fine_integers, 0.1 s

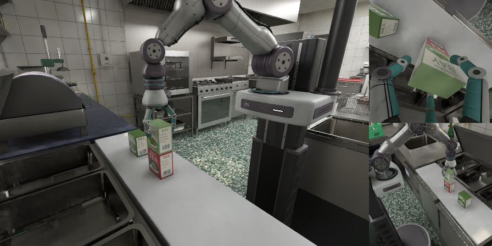R 464 -132 175, 0 0 -100, -2 100 0, 78, tips 0 -45 123, 40 23 123, -40 23 123. Camera 718 350 371, -57 -76 -31, -80 61 -1
46416,-13221,17468,267,-31410,10,7794,0,-4538,12289,3971,2292,12284,-3965,2289,12318

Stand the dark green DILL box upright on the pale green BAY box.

46460,-13290,18808,268,-31407,32,7869,0,-4626,12291,3983,2337,12280,-3994,2344,12301
